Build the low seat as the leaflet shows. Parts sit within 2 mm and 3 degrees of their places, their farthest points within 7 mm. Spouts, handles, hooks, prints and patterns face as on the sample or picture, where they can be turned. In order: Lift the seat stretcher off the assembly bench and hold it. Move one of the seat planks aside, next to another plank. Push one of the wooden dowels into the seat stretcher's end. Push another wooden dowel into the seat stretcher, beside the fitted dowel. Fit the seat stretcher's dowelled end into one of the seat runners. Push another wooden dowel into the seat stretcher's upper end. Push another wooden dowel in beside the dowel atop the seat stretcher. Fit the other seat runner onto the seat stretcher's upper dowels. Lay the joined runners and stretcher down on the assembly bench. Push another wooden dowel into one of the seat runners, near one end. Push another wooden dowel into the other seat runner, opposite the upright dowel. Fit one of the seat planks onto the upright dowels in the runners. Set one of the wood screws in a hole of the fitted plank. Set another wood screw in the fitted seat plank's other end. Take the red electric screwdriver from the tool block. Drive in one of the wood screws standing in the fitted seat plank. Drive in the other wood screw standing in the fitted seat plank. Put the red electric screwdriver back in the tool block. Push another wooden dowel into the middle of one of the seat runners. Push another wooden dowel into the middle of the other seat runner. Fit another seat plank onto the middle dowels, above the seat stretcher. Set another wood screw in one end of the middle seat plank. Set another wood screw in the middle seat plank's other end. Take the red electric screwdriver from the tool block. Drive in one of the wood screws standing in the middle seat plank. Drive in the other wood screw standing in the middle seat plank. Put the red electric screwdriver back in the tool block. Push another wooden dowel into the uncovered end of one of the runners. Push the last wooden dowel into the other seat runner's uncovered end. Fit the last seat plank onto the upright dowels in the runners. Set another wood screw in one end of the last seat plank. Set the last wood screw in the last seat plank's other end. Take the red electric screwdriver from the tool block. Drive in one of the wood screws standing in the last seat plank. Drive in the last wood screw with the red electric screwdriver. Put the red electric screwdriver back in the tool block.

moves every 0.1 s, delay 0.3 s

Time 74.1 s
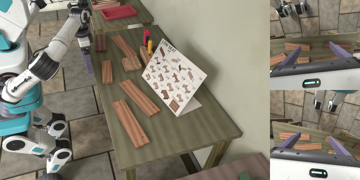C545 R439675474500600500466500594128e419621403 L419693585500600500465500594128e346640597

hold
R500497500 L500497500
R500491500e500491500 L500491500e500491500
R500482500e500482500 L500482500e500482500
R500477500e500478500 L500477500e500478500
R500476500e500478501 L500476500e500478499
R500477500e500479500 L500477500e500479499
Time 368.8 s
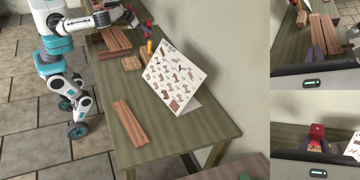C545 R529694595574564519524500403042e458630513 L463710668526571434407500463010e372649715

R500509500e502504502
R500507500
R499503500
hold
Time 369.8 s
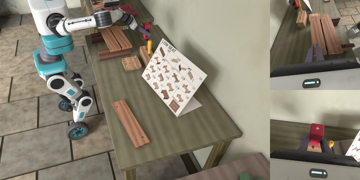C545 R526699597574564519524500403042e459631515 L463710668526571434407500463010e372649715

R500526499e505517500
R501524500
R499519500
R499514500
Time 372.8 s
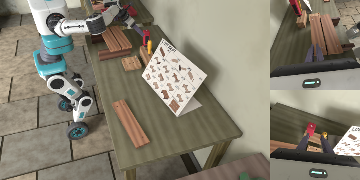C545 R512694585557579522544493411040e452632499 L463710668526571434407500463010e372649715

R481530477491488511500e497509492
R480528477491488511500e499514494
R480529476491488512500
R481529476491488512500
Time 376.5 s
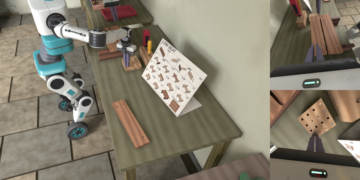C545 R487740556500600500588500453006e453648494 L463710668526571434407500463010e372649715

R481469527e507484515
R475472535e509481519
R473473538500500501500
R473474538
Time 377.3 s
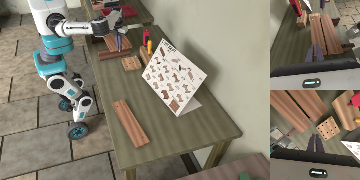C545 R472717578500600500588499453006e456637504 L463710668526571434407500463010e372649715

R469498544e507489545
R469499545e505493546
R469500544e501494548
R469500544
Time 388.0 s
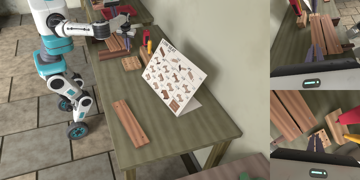C545 R486721584506598517595499468006e458641504 L463710668526571434407500463010e372649715

R471491499500492501500
R469493499500491501500
R460497499500488501500
R451502498500485500500
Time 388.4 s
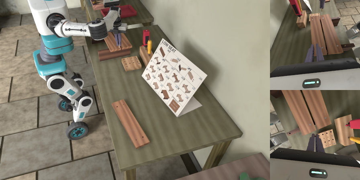C545 R471714583503599517599499484006e454639499 L463710668526571434407500463010e372649715

R447508498500484500500e498498498
R450512498499485501500
R463510499499488501500
R476507499500493501500
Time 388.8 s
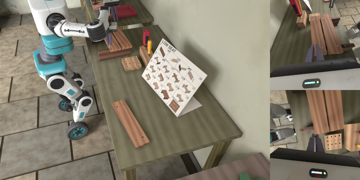C545 R455713583501598517600499501006e452638496 L463710668526571434407500463010e372649715

R489503499501497501500
R497501500
hold
hold
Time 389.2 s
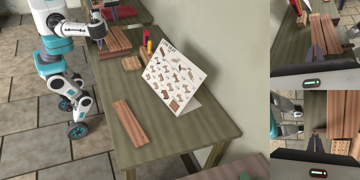C545 R439717582498599516598499518006e453638498 L463710668526571434407500463010e372649715

hold
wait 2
R499507506
R497514511499499500500
R497513509
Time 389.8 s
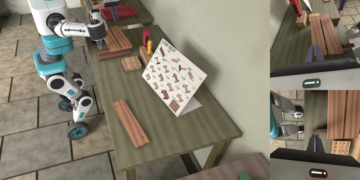C545 R438717582497599517598500519006e453638498 L463710668526571434407500463010e372649715

R499509504
R500507501
R500507500
hold
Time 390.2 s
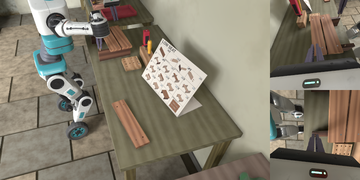C545 R437722585497599516598500520006e456638503 L463710668526571434407500463010e372649715

hold
hold
R500501500
R500502500
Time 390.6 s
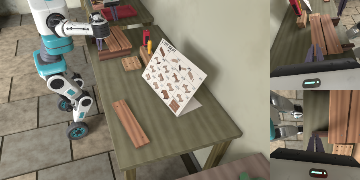C545 R437724586497599516598500520006e457640504 L463710668526571434407500463010e372649715

R500506500
R500510500
R500512500
R500513500
R500515500
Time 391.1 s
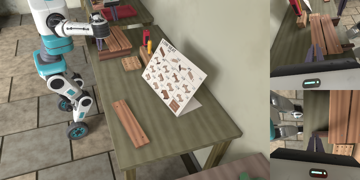C545 R437725586497599516598500520006e457640504 L463710668526571434407500463010e372649715

R500515500
R500512500
hold
hold
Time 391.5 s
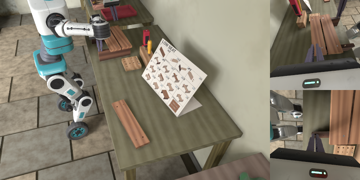C545 R437728586497599516598500520006e458642505 L463710668526571434407500463010e372649715

hold
R500506500e501500501
R500501500500501500510e500497500
R500500500e500498499
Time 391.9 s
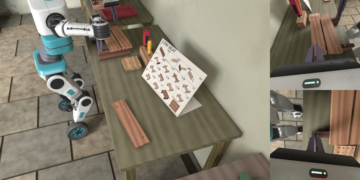C545 R437728586497599516598500520006e458642505 L463710668526571434407500463010e372649715

Re500498500
hold
hold
hold
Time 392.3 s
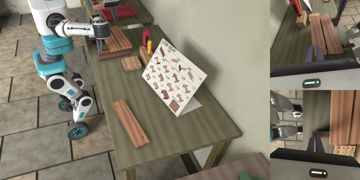C545 R437728586497599516598500520006e458641505 L463710668526571434407500463010e372649716

R500499500
R500491500
R501482497
R506481484499499500500
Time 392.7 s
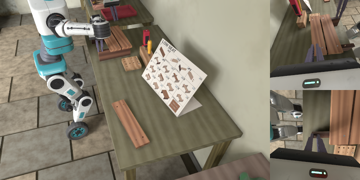C545 R437728586497599516598500519016e458641505 L463710668526571434407500463010e372649715

R512484469498498499540
R516492458497498499540
R518499453496498499540
R519503450495498499540
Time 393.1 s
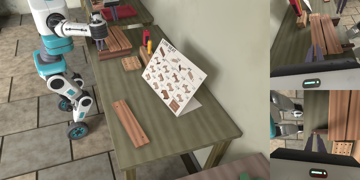C545 R439721581497599515598500520016e455639500 L463710668526571434407500463010e372649715

R520505449495498499540
R520506449495497498532
R520506449495497498500
R520506449495498498500
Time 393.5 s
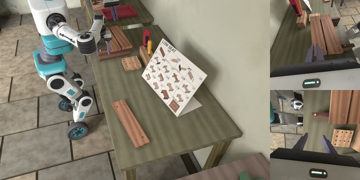C545 R447720560498599510597499523075e441648481 L463710668526571434407500463010e372649715

R520506448495498498500e465522485
R520505448495498498500e468520488
R520505449495498499500e473518492
R520505448495498499500
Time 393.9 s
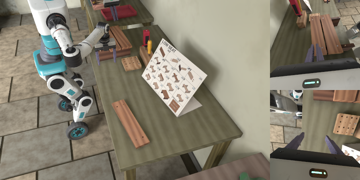C545 R455723538500600505596499527096e423659469 L463710668526571434407500463010e372649715

R521505449495498498500
R520506448495498498500
R521505448495497498500e487506498
R521504448495497498500e491506499
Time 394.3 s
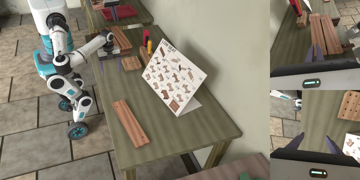C545 R463725516502600499595499530096e410667464 L463710668526571434407500463010e372649715

R520504449495498498500e493503499
R520505449495498498500e495500499
R520505449495498498500e500499500
R520505449495498498500e502497500
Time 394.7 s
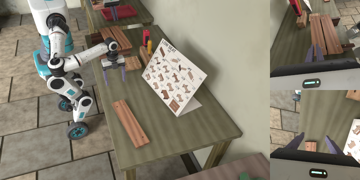C545 R472727493504600494594499534096e403670463 L463710668526571434407500463010e372649715

R521504449495498498500e504496500
R521504449495498498500e508497501
R521504449494498498500
R521504449495497498500
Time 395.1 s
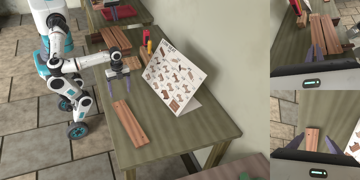C545 R480729471506599488593499537096e403669463 L463710668526571434407500463010e372649715

R521504449495497498500
R521504449495498498500e518492504
R521503452495498498500e520494506
R516502463496498498500
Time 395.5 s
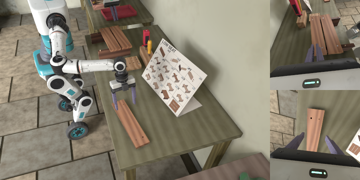C545 R487731452508598483591500541096e407667464 L463710668526571434407500463010e372649715

R511501477497499498500
R506500489
hold
hold
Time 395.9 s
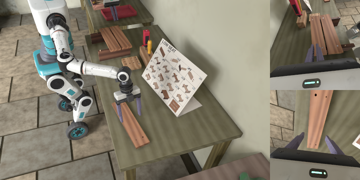C545 R495733431510597478590500544096e415663466 L463710668526571434407500463010e372649715

R501500500
hold
hold
hold
R500508500
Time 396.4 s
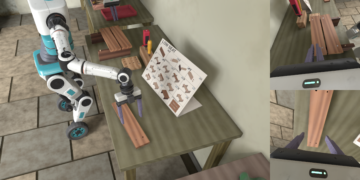C545 R496733429511597477590500544096e417663466 L463710668526571434407500463010e372649715

R500517500
R500525500
R500528499
R500526499
R500521500500499500500e508493502
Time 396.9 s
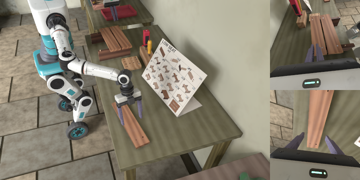C545 R496736429511597477590500544096e417662466 L463710668526571434407500463010e372649715

R500512500
hold
hold
R500500500500500500469
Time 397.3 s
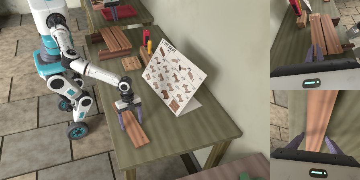C545 R496748429511597477590500544096e421660468 L463710668526571434407500463010e372649715

hold
hold
hold
hold
hold
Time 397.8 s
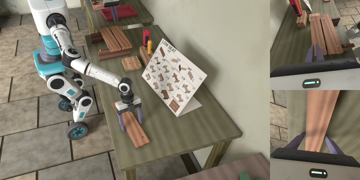C545 R497749429511597477590500544096e421660468 L463710668526571434407500463010e372649715

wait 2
R500490500 L496495499496500499540
R499481503 L490488499492500497540
R496474515503500501500 L484480499489500495540
R493472528506501502500 L480475498486500494540
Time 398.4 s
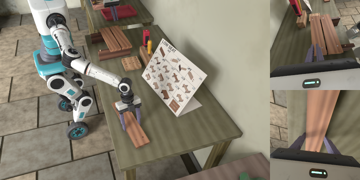C545 R496749429511597477590500544079e421660468 L463710668526571434407500463010e372649715

R491476540509501504500 L479473498484500494540
R488481549510500505500 L478473498483500494540
R487483554511500505500e493505498 L478472498483500493540
R487483554512501505500 L478472498484501493540
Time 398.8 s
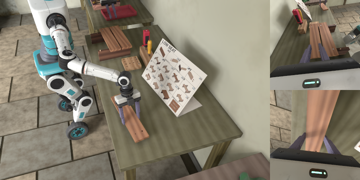C545 R495739435510598481590500544079e416661466 L457702667530558424407500463044e362652720

R487483554512501505500 L479472499484501494540
R486484554512500506500 L479473499483500494527
R487483554512500506500 L480474497483500493500
R487482555512500505500e503503501 L483476494484501494500
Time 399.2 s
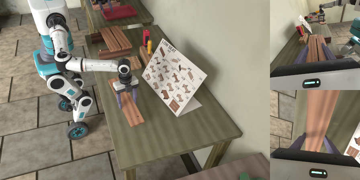C545 R490732454504600494590499543079e413662465 L448691666535537414407500463060e349657723

R487482555512500505500 L489480489488501495500e490504500
R487482554512501505500 L494485483491500497500e495501500
R487482554513501506500 L502491474e503501500
R487482554513500506500 L509497468e510501500
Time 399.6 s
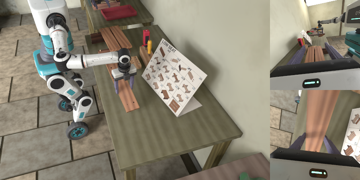C545 R484724480496599512591499542079e412662465 L439678664537509407407500463090e340662724

R488481555512500505500 L514498464
R488481555512500505500 L514499464500500499500
R487481555512500505500 L510500473
R487481554512501505500 L506501483500500500500
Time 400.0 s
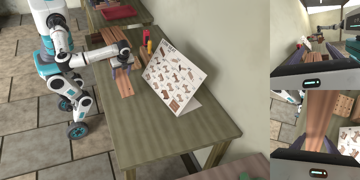C545 R478717503488595529591499541079e414663465 L439674654537500407407500463098e341662724

R487480554513501506500 L503500493
R487480554513500506500 L501500498
R488480554512500505500
R488480554512501505500
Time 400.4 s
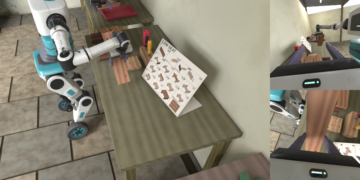C545 R473709527482588544591498540079e417661466 L444674642537500407407500463098e347663723

R487479554513501505500
R488479554513501505500
R488480553512501505500
R488480553512501506500
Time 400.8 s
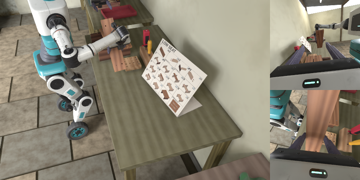C545 R467701550476578558592499540079e422659468 L444674641537500407407500463098e348663723

R488479554513501506500e518489512
R488480554513501505500e519488513
R489484553512501505500e519489515
R489489553512501505500e521491516
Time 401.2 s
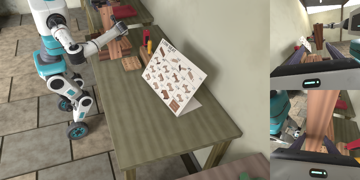C545 R463693570472567569592499539079e429656472 L444674641537500407407500463098e348663723

R489492554513501505500e524492521
R488495555513501506500
R489496555512502506500
R490497552511502505500
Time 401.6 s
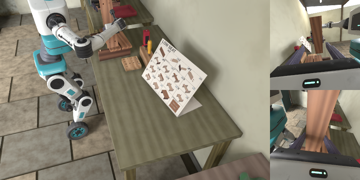C545 R457686593467552579592499538079e438651478 L444674641537500407407500463098e348663723

R492498539509501504500
R496499524506501502500
R500499511503501501500
R501499504
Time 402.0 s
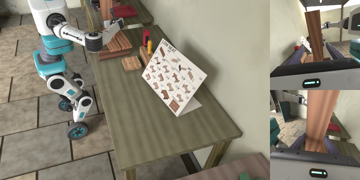C545 R451684619464532588593500538079e450650490 L444674641537500407407500463098e348663723

hold
hold
hold
hold
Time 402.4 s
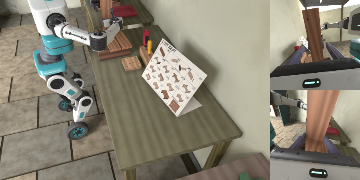C545 R450684626464527590593500537079e453652494 L444674641537500407407500463098e348663723

hold
L502500494
L505500487
L508500479
L509500475
L508500478
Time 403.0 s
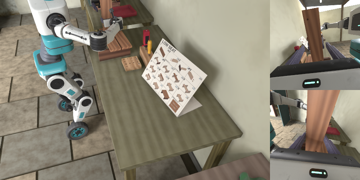C545 R450684626464527590593500537079e453652494 L445674640537500407407500463098e348663723

L506500483
L505500486
L505500488
L503500493
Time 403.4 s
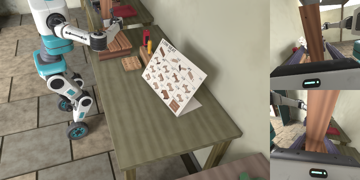C545 R450684626464527590593500537079e453652494 L448674631536500407407500464098e354665722

hold
hold
L499500500500500500469
hold
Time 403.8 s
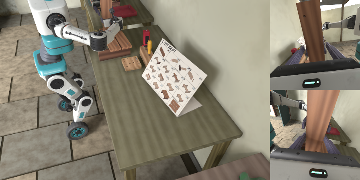C545 R450684626464527590593500537079e453652494 L450674626536500407407500464098e358665721

hold
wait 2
L500500500
hold
hold
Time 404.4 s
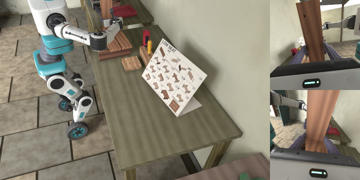C545 R450684626464527590593500537079e453652494 L450674626537500407407500463080e358665721

R500499500501500500517
hold
hold
L500500500499500500500
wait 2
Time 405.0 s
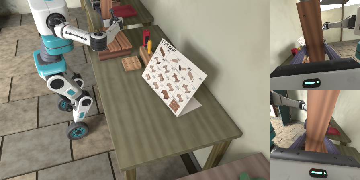C545 R450684626464526590593500537079e453653494 L450674626537500407407500463080e358665721

R501499494 L499499499502500501500
R505496484 L498500498505500502500
R511493477497500499500 L497500496510500503500e501473502
R518493475493500498500e490487489 L495501495514500505500
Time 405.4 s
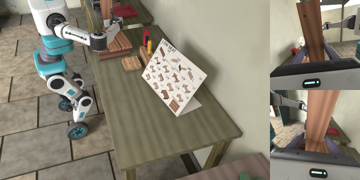C545 R450684626464526590593500537096e453653494 L450674626537500407407500463080e358666721

R520495480489499496500 L494503495517500506500
R520497487486499493500 L494506496517501507500
R520499491483499492500 L495507497517501507500
R521499491482499492500 L494508497517500506500
